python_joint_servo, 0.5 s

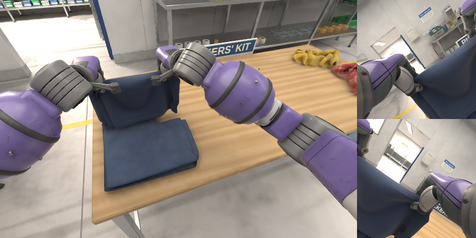R joints 77 35 -43 107 13 -67 47, 658 -139 1004, 50 3 -87, 86 5 50, 3, tips 15 29 124, 21 48 125, 5 47 126, -12 48 122. L joints 85 27 -56 103 9 -71 55, 660 53 1005, 50 -4 -86, -86 7 -50, 5, tips 15 -27 124, 21 -47 125, 3 -47 125, -13 -47 122. Torso joints 408. Base. Head -19 45. Camera 171 -27 1290, 67 -23 -71, -33 -95 0
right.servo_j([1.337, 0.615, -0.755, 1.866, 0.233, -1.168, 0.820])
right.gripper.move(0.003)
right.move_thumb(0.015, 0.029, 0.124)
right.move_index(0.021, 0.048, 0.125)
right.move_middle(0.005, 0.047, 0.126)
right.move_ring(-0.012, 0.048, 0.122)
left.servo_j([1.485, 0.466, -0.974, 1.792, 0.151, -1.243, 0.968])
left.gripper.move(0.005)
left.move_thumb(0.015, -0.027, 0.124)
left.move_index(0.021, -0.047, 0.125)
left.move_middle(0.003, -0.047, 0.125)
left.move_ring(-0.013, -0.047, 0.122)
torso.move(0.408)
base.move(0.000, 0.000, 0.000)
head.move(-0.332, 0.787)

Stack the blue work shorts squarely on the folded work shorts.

right.servo_j([1.177, 0.670, -0.752, 2.009, 0.070, -1.130, 0.914])
right.gripper.move(0.000)
right.move_thumb(0.020, 0.070, 0.105)
right.move_index(0.018, 0.024, 0.112)
right.move_middle(0.005, 0.035, 0.119)
right.move_ring(-0.012, 0.047, 0.122)
left.servo_j([1.361, 0.528, -1.013, 1.937, -0.020, -1.234, 1.078])
left.gripper.move(0.000)
left.move_thumb(0.020, -0.066, 0.107)
left.move_index(0.018, -0.024, 0.112)
left.move_middle(0.006, -0.035, 0.118)
left.move_ring(-0.013, -0.046, 0.122)
torso.move(0.409)
